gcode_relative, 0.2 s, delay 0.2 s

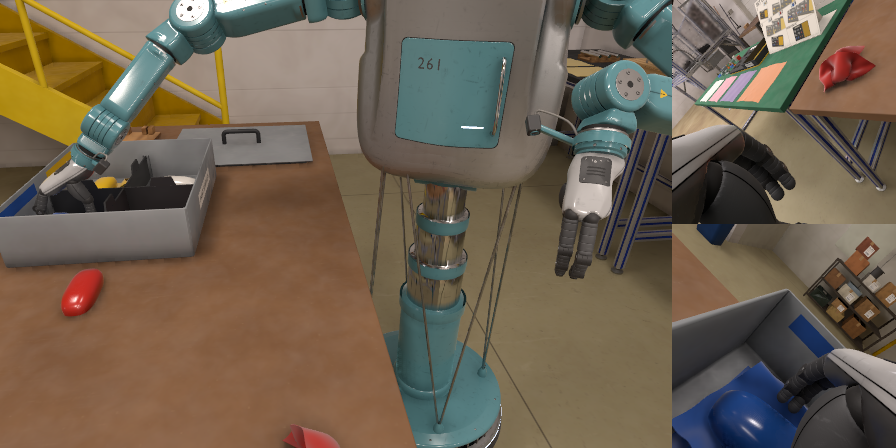R 416 -710 45, 1 -1 -100, 53 -85 2, 63, tips 15 8 124, 21 86 126, 4 86 125. L 425 213 172, 0 0 -100, -100 0 0, 34, tips 15 -22 124, 21 -71 125, 4 -71 125. Base. Camera 1025 112 510, -82 -31 -48, -35 94 0

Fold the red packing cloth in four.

T1 G91 G1 X-4.3 Y3.6 Z28.4 A-0.1 B0.0 C1.4 S62.3
T2 G91 G1 X0.0 Y0.0 Z0.0 A0.0 B0.0 C0.0 S34.2
